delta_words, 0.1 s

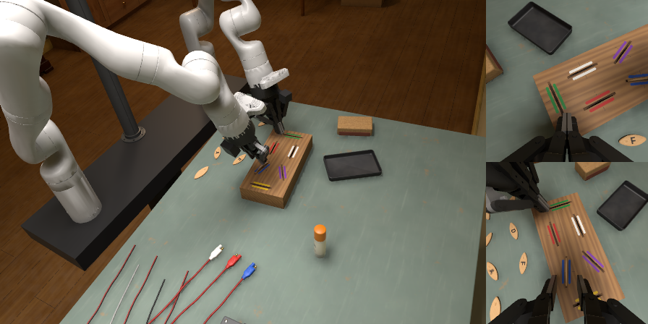R -57 672 729, 25 93 26, 72 0 -70, 30. L 8 708 878, 23 93 -28, -77 0 -64, 0. Camera 780, -9 69 72, 99 13 0

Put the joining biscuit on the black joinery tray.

R right 2 down 9 away 3 L down 12 away 1 tipaway 0
